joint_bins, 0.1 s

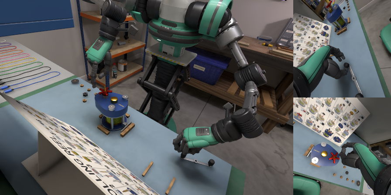R joints 104 27 -99 97 74 -79 78, 506 -30 226, -23 0 -97, 97 -10 -23, 0, tips 33 78 94, 29 110 121, 5 40 64, -10 38 58, -22 37 54. L joints 26 50 -15 80 87 -79 -72, 485 350 69, 3 -1 -100, -33 94 -2, 32, tips 15 -23 124, 24 -70 125, 6 -70 125, -10 -40 66, -21 -39 60. Torso joints 291. Base. Camera 857 358 525, -70 -38 -60, -56 82 12

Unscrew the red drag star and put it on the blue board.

128 126 124 133 114 128 140 0 128 128 128 128 128 128 128 128 128 128 128 128 128 128 128 128 128 128 128 128 128 128 85 128 128 128 128 128 128 128 128 128 128 128 128 128 128 128 128 128 128 128
